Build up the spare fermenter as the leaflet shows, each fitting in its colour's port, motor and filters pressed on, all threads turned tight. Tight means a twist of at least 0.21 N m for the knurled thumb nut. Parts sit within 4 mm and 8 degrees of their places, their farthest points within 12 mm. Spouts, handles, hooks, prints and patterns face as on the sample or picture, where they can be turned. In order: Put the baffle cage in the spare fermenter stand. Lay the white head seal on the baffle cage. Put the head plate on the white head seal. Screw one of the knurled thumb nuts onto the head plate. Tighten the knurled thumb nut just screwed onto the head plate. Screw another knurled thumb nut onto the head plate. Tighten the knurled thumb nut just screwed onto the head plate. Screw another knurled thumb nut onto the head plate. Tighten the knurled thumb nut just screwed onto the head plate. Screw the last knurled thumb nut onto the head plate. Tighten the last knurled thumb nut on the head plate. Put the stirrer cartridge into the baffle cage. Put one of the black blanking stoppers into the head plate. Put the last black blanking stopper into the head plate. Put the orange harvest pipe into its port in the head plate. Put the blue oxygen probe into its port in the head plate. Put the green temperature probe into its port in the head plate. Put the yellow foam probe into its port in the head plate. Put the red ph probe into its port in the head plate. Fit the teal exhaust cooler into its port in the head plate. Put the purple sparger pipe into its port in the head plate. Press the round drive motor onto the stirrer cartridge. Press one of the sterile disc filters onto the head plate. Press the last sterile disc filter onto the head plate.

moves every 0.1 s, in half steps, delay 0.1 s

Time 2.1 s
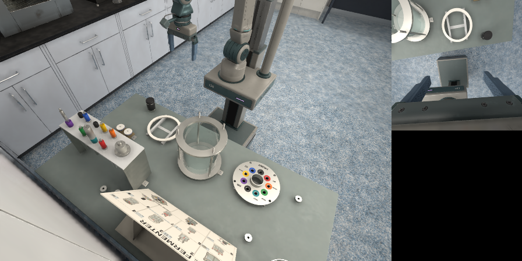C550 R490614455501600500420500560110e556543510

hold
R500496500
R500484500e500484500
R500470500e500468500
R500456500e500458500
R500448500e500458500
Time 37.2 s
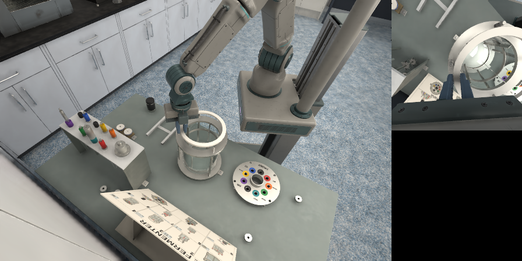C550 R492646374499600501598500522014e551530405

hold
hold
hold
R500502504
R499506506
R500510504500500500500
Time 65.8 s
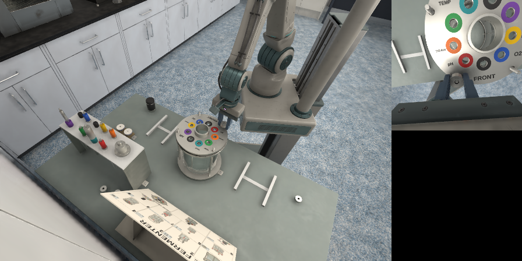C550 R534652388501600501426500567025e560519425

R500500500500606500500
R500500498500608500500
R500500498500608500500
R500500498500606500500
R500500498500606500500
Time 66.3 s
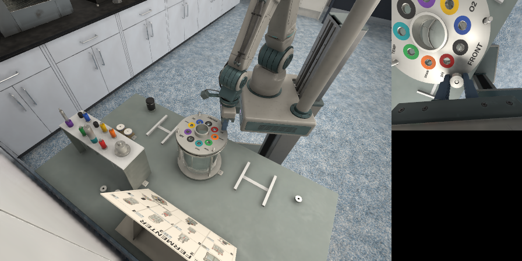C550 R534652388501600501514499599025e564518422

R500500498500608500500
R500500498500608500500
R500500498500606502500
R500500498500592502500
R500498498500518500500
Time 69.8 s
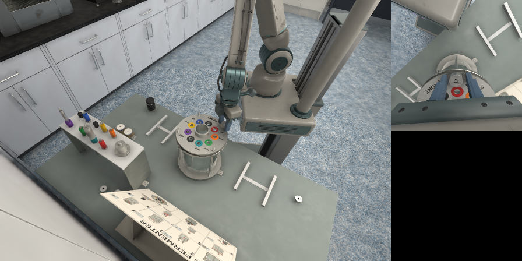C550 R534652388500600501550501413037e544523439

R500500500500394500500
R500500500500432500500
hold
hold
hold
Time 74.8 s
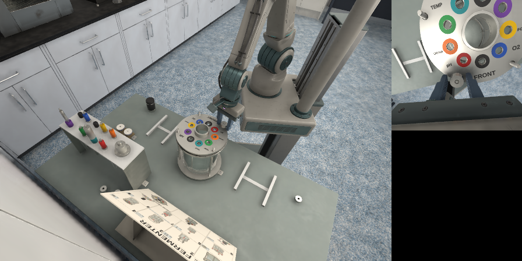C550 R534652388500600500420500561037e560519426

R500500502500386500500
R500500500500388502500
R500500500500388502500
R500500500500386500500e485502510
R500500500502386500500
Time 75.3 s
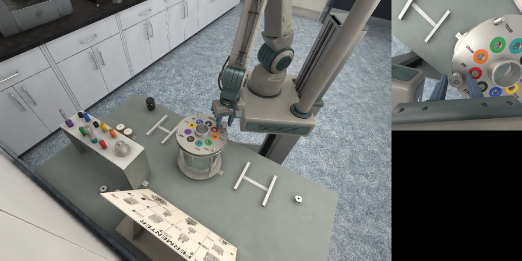C550 R534652388500600501407500463037e555519430

R500500500500386500500
R500500500500386500500
R500500502500386500500
R500500500500386500500
R500500500500388500500
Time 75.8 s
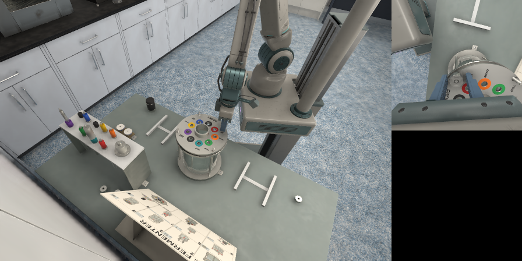C550 R534652388500600501484501401037e550521434

R500500500500388500500
R500500500500386500500
R500500500500386500500
R500500500500386500500
R500500500500394500500
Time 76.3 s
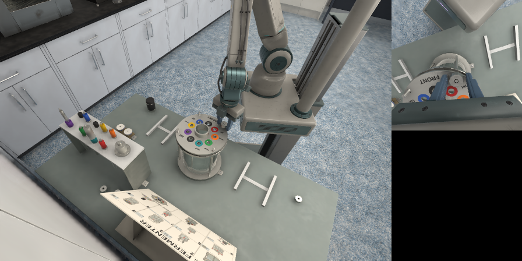C550 R534652388500600501576501436037e541524441

R500500500500432500500e467520527
hold
hold
hold
R500500500500546500483
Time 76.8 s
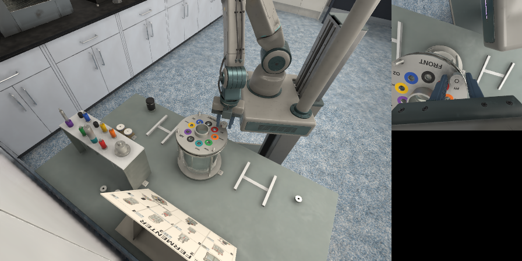C550 R534652388500600501598500481037e534528446

R500500502500590500500
R502500500500612500500
R500500500500614500500
R500500500500614500500
R500500500500612500492
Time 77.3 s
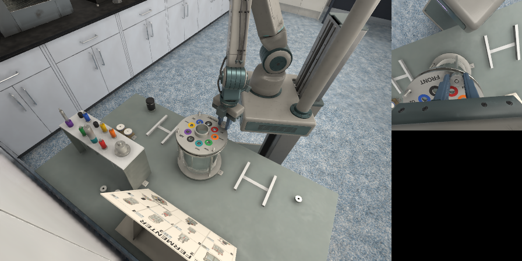C550 R534652388500600501561501421027e542524440

R502500500500612500500
R502500500500614500500
R502500498500614500500
R502500498500612500500
R500500498498612500500
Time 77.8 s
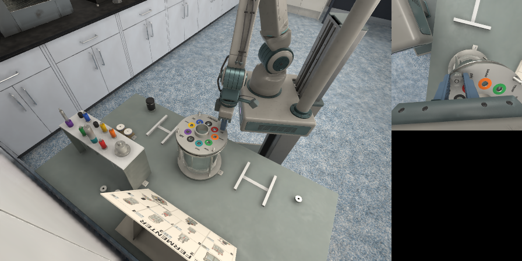C550 R534652388500600501464501407027e550521434

R500500498500612500500
R500500498500612500500
R500500498500612502500
R500500498500614502500
R500500498500614500500
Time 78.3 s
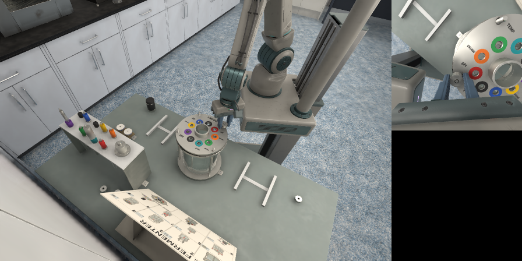C550 R534652388500600501402500481027e556519429

R500500498498612500500
R500500498498612500500
R498500498500612500500
R498500498500612500500
R498500498500614500500
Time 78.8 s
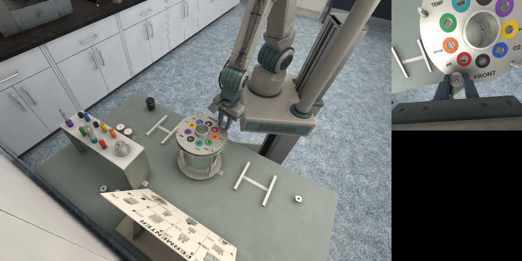C550 R534652388500600501433499574026e560519425

R498500498500614500500
R498500498500612500500
R498500500500612500500
R498500500500612502500
R498500500500614500500
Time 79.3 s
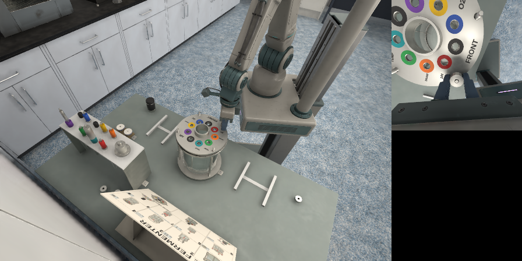C550 R534652388501600501528499596026e564519422

R498500500500614500500
R498500500500598500500
R498500500500522500500
R500498500500438500511
R498498502500394500500
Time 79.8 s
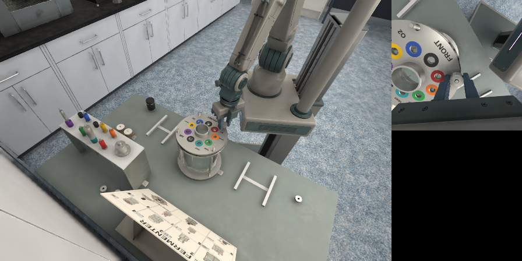C550 R534652388501600500587499549026e567519419

R498500500500386500500
R500500500500386500500
R502500500500386500500
R502500502500386500500
R500500502500386500500
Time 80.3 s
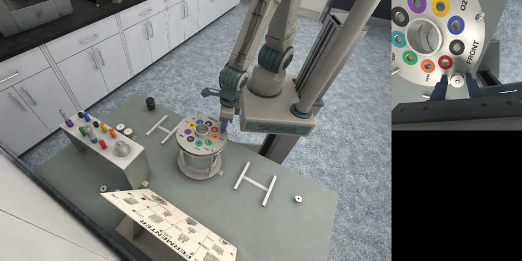C550 R534652388500600501507499600037e563519423

R500500500500386500500
R500500500500386500500
R500500500500386500500
R500500500500386500500
R500500500500386500500
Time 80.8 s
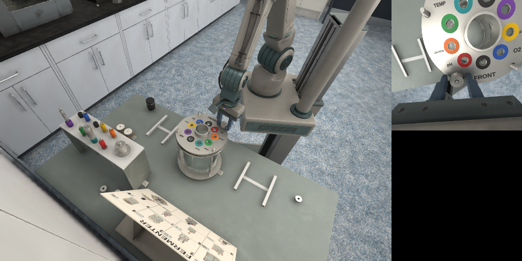C550 R534652388500600501418500557037e559519426

R500500500500386500500
R500500500500386500500
R500500500500388500500
R500500500500388500500
R500500500500386500500
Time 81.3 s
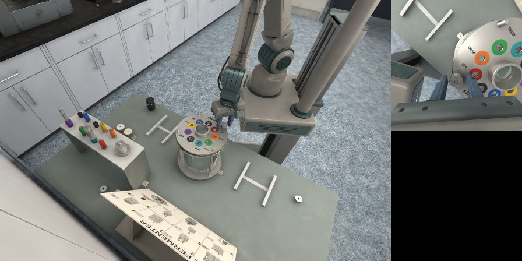C550 R534652388500600501409501459037e554520430

R500500500500386500500
R500500502500386500500
R500500502500386500500
R500500500500386500500e476508520
R500500500500388500500
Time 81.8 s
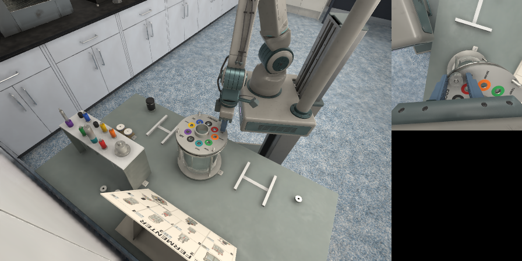C550 R534652388500600501489501401037e548522436

R500500500500388500500
R500500500500386500500
R500500500500386500500
R500500500500386500500
R502500500500394500500
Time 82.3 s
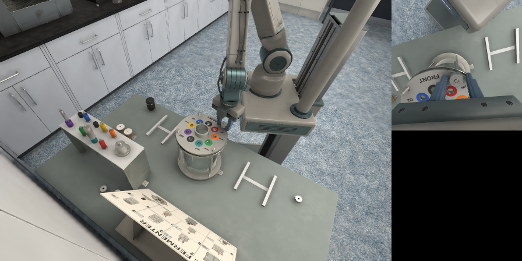C550 R534652388500600501579501439037e539525442

R500500502500432500500e463524526
hold
hold
hold
R502500500500546500483
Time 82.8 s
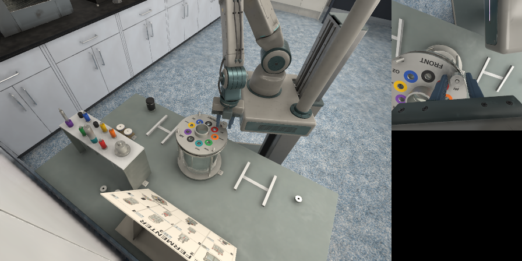C550 R534652388500600501599500486037e532530447

R500502500498592500500
R500500500500612500500
R500500500500614500500
R500500500500612500493
R500500500500612500504
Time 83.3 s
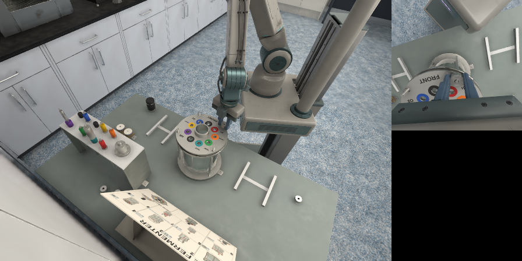C550 R534652388500600501565501424026e540525441

R500500500500614500500
R500500498500614500500
R500500498500612500500
R500500498500612500500
R500500498500612500500
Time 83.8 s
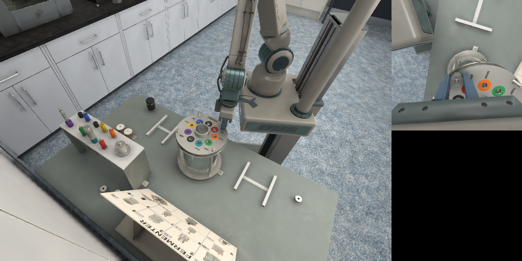C550 R534652388500600501469501405025e548521435

R500500498500612500500
R500500498500614502500
R500500498500614500500
R500500498500612500500
R500500498500612500500
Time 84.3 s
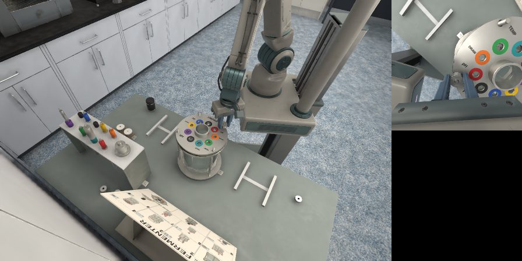C550 R534652388500600501402500478025e555519429

R500500498500612500500
R500500498500612500500
R500500498500612500500
R500500498500614500500
R500500498500614500500
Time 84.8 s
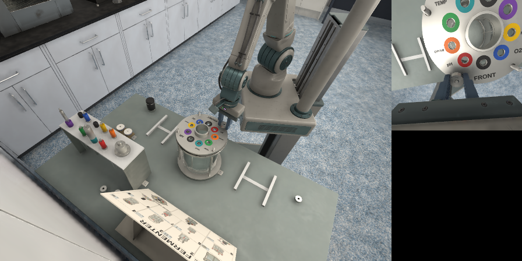C550 R534652388500600501430500571025e560519425

R500500498500612500500
R500500500500612500500
R500500500500614500500
R500500500500614500500
R500500500500612500500
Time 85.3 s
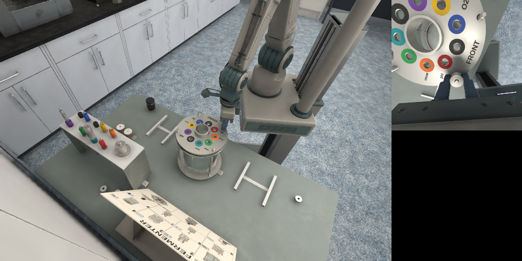C550 R534652388501600501524499597025e564519422

R500500500500612500500
R500500500500602500500
R500500500500552500500
R500500500500498500500
R500500500500468500500
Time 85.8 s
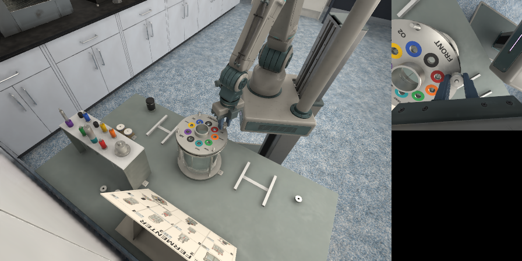C550 R534652388501600501589499546025e567519419

R500500500500462500500
R500500500500462500500
R500500500500456500512
R500500500500432500500
R500500500500404500500
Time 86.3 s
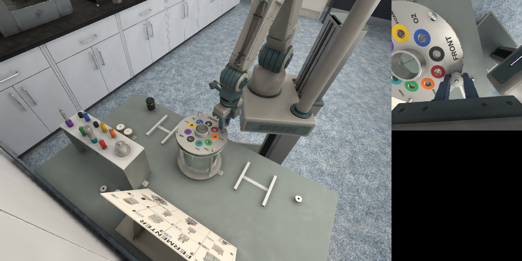C550 R534652388501600501570499572037e565519420

R500498500500390500500
R500498500500386500500
R500500500500386500500
R500502502500386500500
R500500502500386500500
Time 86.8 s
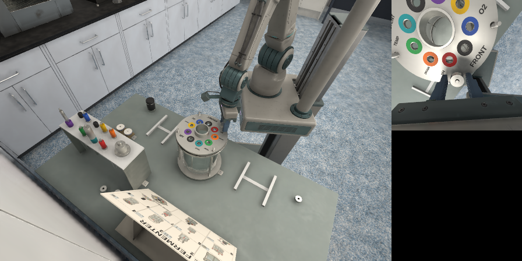C550 R534652388500600501482499598037e562519423

R500500500500386500500
R500500500500386500500
R500500500500386500500
R500500500500388500500
R500500500500388500500
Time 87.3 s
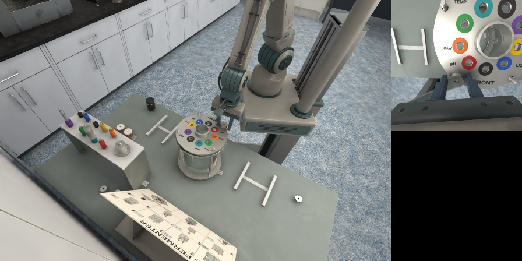C550 R534652388500600501406500535037e557519427

R500500500500386500500
R500500500500386500500
R500500500500386500500
R500500500500386500500
R500500500500386500500
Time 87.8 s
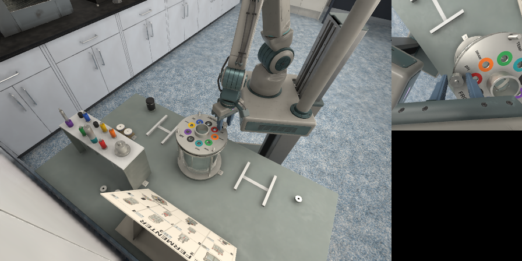C550 R534653388500600501422501438037e552520432

R500500502500388500500
R500500500500388500500
R500500500500386500500
R500500500500386500500e473512523
R500500500498386500500
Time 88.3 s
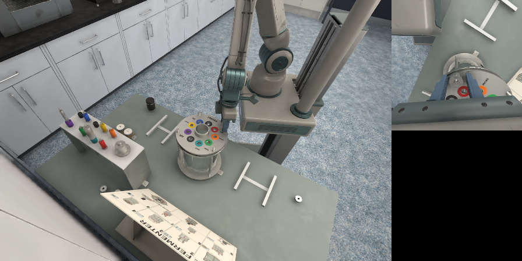C550 R534653388500600501513501401037e544523437

R502500500500386500500
R500500502500388500500
R500500500500388500500
R500500500500394500500
R500500500500432500500e461526526
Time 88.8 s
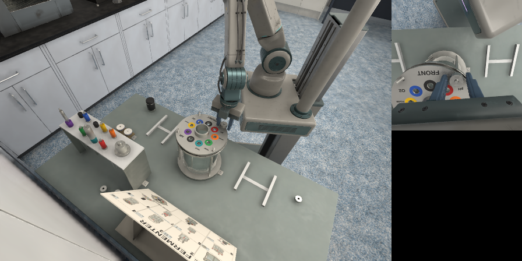C550 R534653388500600501592500460037e535528445

R500500500500474500500
hold
hold
R500500502500546500483
R500500502500592500500
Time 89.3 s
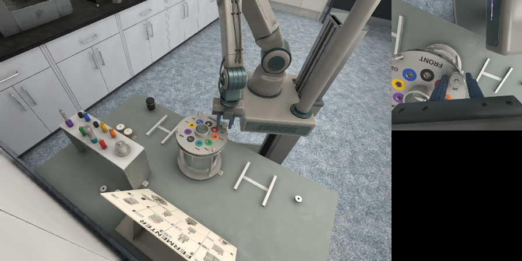C550 R534653388500600501599500490037e530531448

R502500500500612500500
R500500500500614500500
R500500500500614500500
R500500500500614500492
R500500500500612500500
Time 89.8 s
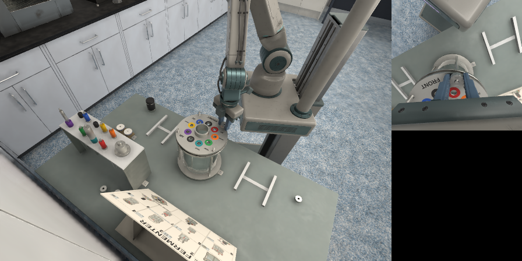C550 R534653388500600501551501414027e540525441

R500500500500612500500
R500500500500614500500
R500500500500614500500
R500500500500612500500
R500500498500612502500
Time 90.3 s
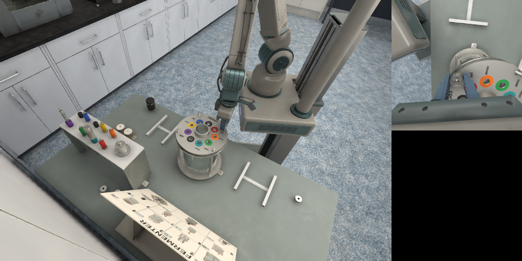C550 R534653388500600501453501412027e549521434

R500500498500612502500
R500500498500614500500
R500500498500614500500
R500500498500612500500
R500500498500612500500
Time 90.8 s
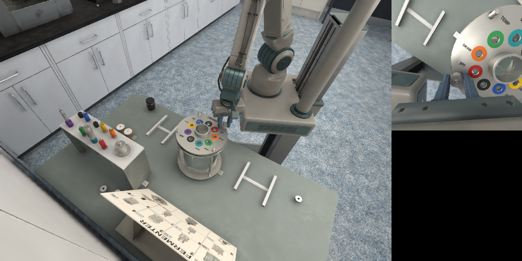C550 R534653388500600501400500494027e555520429

R500498498500614500500
R500498500500614500500
R500498500500612500500
R500498500500612500500
R500498500500612500500
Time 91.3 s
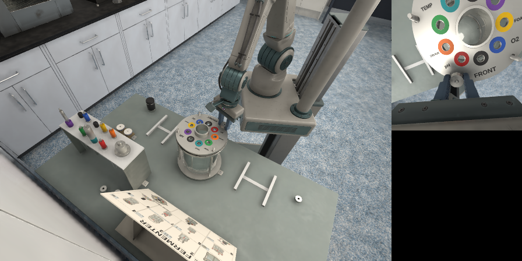C550 R534653388500600501443499582027e560519425

R500498500500614500500
R500500500500482500500
hold
hold
hold
